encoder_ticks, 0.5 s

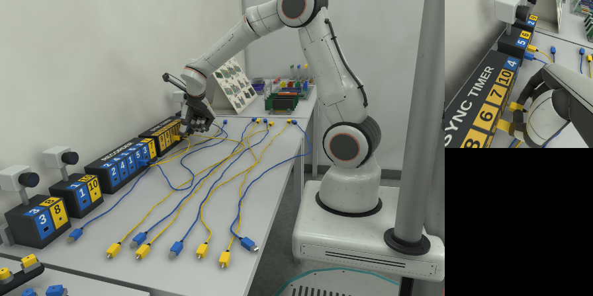R joints 17 16 104 -42 45 92, 660 -232 30, 37 20 -91, -2 -97 -23, 2, tips 24 50 154, 26 82 157, 9 64 88, -15 61 79, -31 59 72. Torso joints 344. Base. Camera 86 826 429, 35 -87 -36, -94 -34 -8
2245,2232,3232,1568,2565,3094,2,24,50,154,26,82,157,9,64,88,-15,61,79,-31,59,72,344,0,0,2048

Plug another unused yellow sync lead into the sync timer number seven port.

2240,2252,3204,1563,2582,3092,0,25,57,151,27,75,153,9,64,89,-14,62,79,-31,59,72,344,0,0,2048
